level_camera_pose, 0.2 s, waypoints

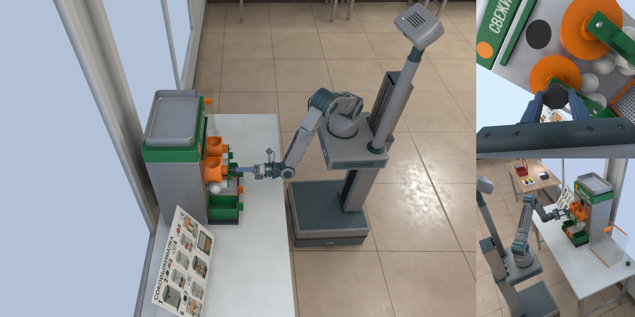R -13 1228 993, -100 0 1, 1 79 61, 40. Base. Camera 1547, -1 76 65, 100 1 0
R497807498400500501501579561040 B500500500

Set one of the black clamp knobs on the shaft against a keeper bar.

R495807498400500501501581559001
